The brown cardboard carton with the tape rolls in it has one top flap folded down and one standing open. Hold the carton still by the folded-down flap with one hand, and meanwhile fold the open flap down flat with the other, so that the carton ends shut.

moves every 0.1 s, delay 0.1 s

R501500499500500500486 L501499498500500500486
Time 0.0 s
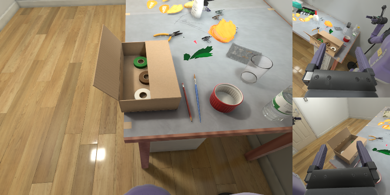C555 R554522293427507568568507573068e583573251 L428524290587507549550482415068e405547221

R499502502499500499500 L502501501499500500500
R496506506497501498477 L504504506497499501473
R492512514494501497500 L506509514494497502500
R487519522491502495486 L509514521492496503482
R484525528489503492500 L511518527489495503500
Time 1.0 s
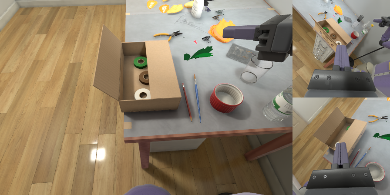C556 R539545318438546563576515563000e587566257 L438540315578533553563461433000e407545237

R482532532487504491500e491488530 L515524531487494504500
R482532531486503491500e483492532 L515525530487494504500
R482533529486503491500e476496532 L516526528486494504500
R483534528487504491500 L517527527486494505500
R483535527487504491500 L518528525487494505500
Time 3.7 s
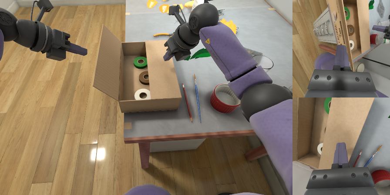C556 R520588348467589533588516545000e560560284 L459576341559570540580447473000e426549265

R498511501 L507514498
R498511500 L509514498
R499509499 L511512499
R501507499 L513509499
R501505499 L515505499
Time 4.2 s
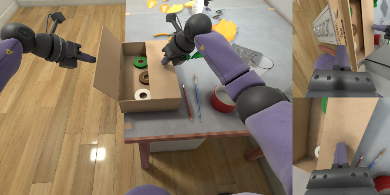C556 R520594350467589533588516545000e559562283 L464584341559570540580447473000e429552266

R500505498 L517502499
R500503498 L518494499500499503500
L520488500500500505500
R500502498 L522487500500500507500
L525490500500500508500
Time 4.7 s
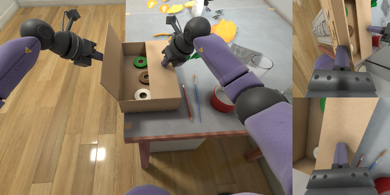C556 R520595350467589533588516545000e558562283 L475581342554574540584453473000e432551269

L527494500500500509500
L527498500499500509500
L526503500499500508500
L525508500500500508500
L522513500500500509500
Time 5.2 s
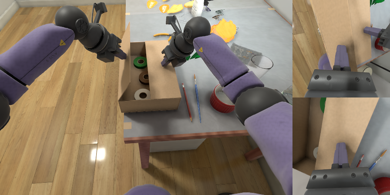C556 R519595350467589533588516545000e558562283 L489582343541582540591467474000e442547275

L519517500500500509500
L515518499500500508500
L510517498499500507500
L506515498499500506500
L503512498500500504500
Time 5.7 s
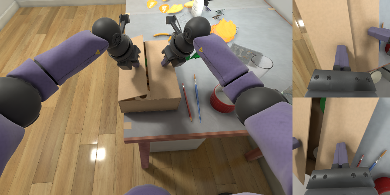C556 R519595350467589533588516545000e558562283 L497592343528588538595481474000e452548278

L501510498500500503500
L500508498500500502500
L500504498
hold
hold
R501495497 L499493497
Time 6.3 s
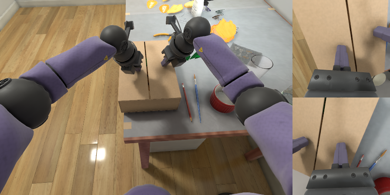C556 R519595350467588533588516545000e558562284 L497595344525589539595484474000e454549278

R504486496500500500540 L497484496500500500540
R511472493500500500540 L490472491500500500540
R518463488500500500540 L483463485500500500540
R525462484500500500540e517491498 L476462480500500500540
R528465483500500500540 L473465478500500500540
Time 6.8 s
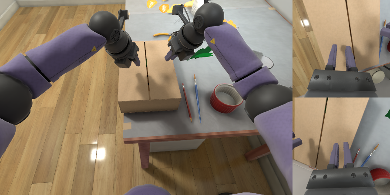C556 R526583346467589533588516545025e566559282 L492582339525589539595485474034e442544276

R524474486500500500536 L477474481500500500527
R517483490 L484484486
R509491494 L491491493
hold
hold
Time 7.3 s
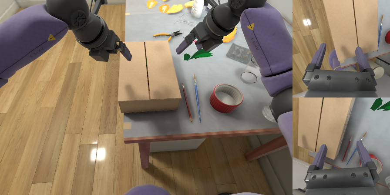C556 R535573341467588533588516544068e572557280 L483572333525589539595485474068e434541273

hold
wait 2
L499500498
L498500498
R498500498
hold
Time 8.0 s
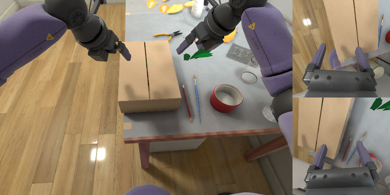C556 R535573341467589533588516545068e572557280 L483573332525589539595485474068e434541273

R499499499
hold
hold
hold
hold
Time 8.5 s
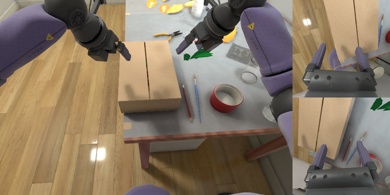C556 R535573341467589533588516545068e572557280 L483573332525589539595485474068e433541273

hold
hold
hold
hold
hold
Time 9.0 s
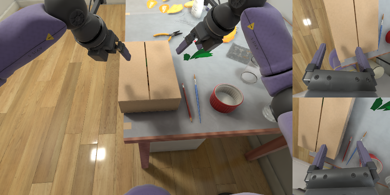C556 R535573341467589533588516545068e572557280 L483573332525589539595485474068e434541273

done
